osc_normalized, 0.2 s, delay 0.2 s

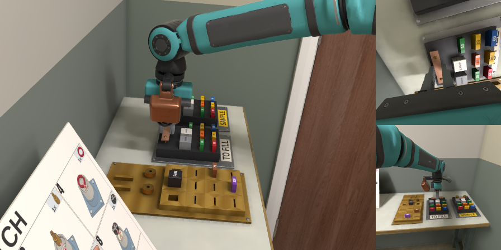R 490 -420 54, 0 0 -100, -95 31 0, 17. Camera 710 424 521, -27 -84 -46, -96 27 7

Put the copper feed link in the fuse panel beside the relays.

[-0.001, -0.003, -0.024, 0.000, 0.000, 0.000, 1.00]
